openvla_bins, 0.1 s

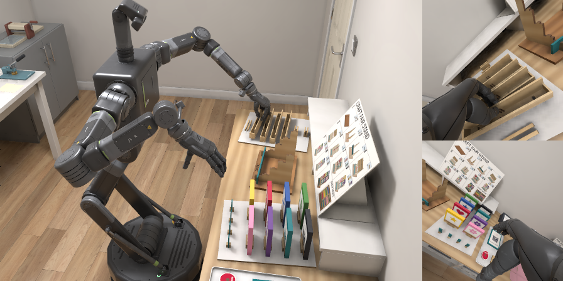R -23 85 1223, 1 82 57, 99 8 -14, 96, tips 15 -12 123, 21 106 124, 4 106 125, -13 107 122, -28 104 102. L 257 -120 2018, 1 82 57, -96 -16 24, 0, tips 14 -39 124, 23 -53 125, 6 -54 124, -10 -40 59, -21 -40 53. Base. Camera 1128, -1 -82 -57

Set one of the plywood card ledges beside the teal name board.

128 128 128 128 128 128 255 128 128 128 128 128 128 128 128 128 128 128 128 128 128 128 128 126 113 128 128 128 0 128 128 128 128 128 128 128 128 128 128 127 127 128 127 127 128 128 128
